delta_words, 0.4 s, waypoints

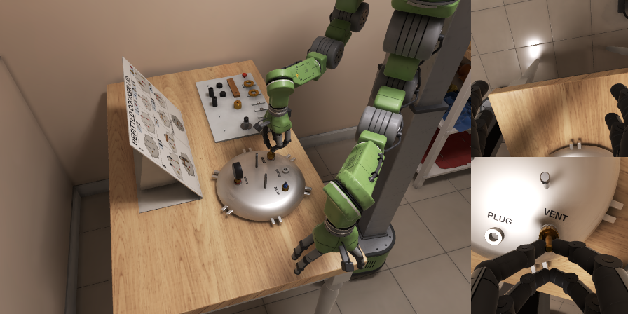R 110 861 888, 0 100 1, -58 -1 81, 3, tips 18 -9 146, 18 9 146, -18 4 146, -18 -5 146. L 195 792 419, 0 100 1, -100 0 -7, 126, tips 18 74 147, 18 -74 147, -18 -74 147, -18 74 147. Base. Camera 1730, -2 72 70, 100 3 0

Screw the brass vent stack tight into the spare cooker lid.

R right 2 near 16 cw 54 close 3t500519490i500472485m500473482r500527483 L away 1 cw 1 B500500500
